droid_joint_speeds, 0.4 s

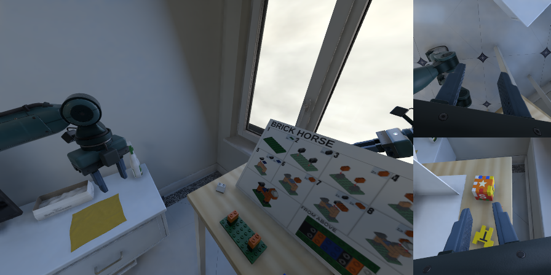R joints 87 74 -76 63 -50 76 -65, 542 -474 182, 49 61 -62, 78 -63 -1, 30. L joints 103 64 -88 115 101 -100 -64, 396 282 153, 0 0 -100, 90 -43 0, 46. Torso joints 234. Base. Camera 120 4 449, 88 4 -48, 4 -100 0

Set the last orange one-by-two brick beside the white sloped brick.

[-0.55, 0.15, -0.13, 0.52, 0.08, -1.21, 0.29, 0.73, 0.00, 0.00, 0.00, 0.00, 0.00, 0.00, 0.00, 0.58, 0.000, 0.000, 0.000, 0.000]
